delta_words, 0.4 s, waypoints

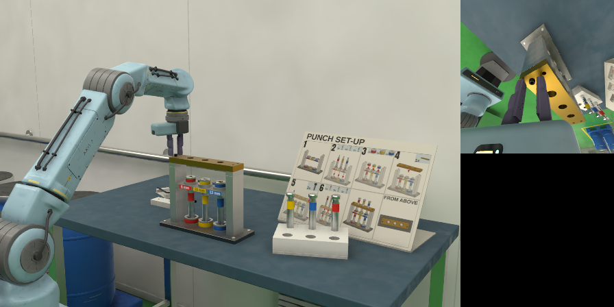R -157 270 1495, 0 100 0, 84 0 54, 19. Base. Camera 497, 0 18 98, 100 0 0

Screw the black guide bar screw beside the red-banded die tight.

R left 6 down 1 away 3 ccw 50 B500500500
